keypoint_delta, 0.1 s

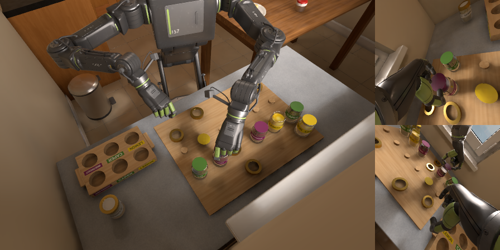R -118 672 509, 1 100 -1, 79 -1 -61, 37, tips 15 11 113, 15 83 114, 7 44 74, -10 40 66, -21 39 59. L 95 690 352, 0 100 0, 39 0 92, 28, tips 16 -17 107, 16 -77 108, 7 -44 66, -10 -41 59, -22 -41 53. Base. Camera 1650, -3 83 55, 100 4 0

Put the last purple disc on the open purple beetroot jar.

R500500500496500503503500497t500500500i500500500m500500500r500500500l500500500 L501502501493500487505500514t500496499i501505499m500500500r500500500l500500501 B500500500
